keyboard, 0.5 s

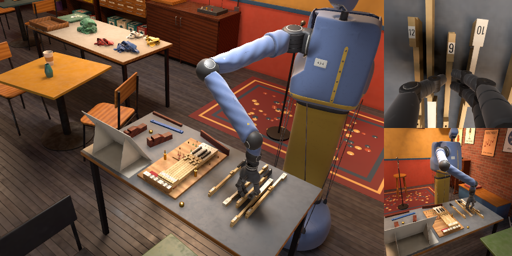R 320 1260 1298, 0 100 1, -77 -1 64, 6, tips 0 -14 176, 15 15 178, -15 15 178. Base. Camera 1293, 1 55 84, 100 -2 0

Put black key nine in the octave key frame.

> r59 x6
